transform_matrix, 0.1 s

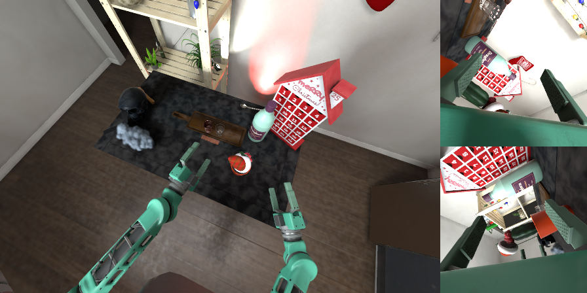R 394 -174 1061, 87 48 -6, -15 16 -98, 104. L 396 162 1101, 98 -12 -14, 18 42 89, 104. Base. Head 23 69. Camera 252 22 1670, 33 14 -93, 38 -92 0
right matrix: 0.462 -0.152 0.874 0.394 -0.862 0.155 0.483 -0.174 -0.209 -0.976 -0.059 1.061; gripper: 0.104
left matrix: 0.051 0.180 0.982 0.396 0.900 0.418 -0.123 0.162 -0.433 0.891 -0.141 1.101; gripper: 0.104
base: 0.000 0.000 0.000
head: 0.394 1.200

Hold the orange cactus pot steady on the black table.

right matrix: 0.632 0.038 0.774 0.397 -0.759 -0.173 0.628 -0.164 0.158 -0.984 -0.081 1.064
left matrix: 0.231 0.105 0.967 0.388 0.969 0.059 -0.238 0.149 -0.082 0.993 -0.088 1.113
